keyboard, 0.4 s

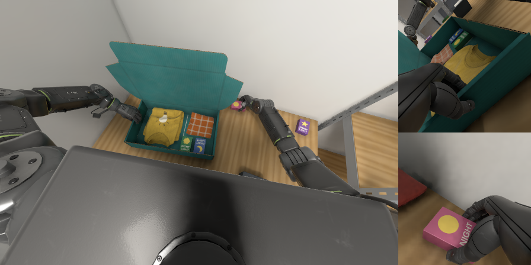R 249 670 477, -33 94 13, 21 -6 98, 56, tips 13 5 105, 17 74 106, 3 74 105, -11 74 102, -23 76 91. L -340 625 342, 4 100 -1, -98 4 22, 5, tips 13 -32 104, 18 -49 105, 4 -49 104, -10 -49 102, -23 -49 92. Base. Camera 1490, 0 91 40, 100 0 0

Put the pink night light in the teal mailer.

R> x5 thumb 0 -1 0 index 0 -4 0 middle 0 -4 0 ring 1 -1 0 little 0 -3 1 L> x5
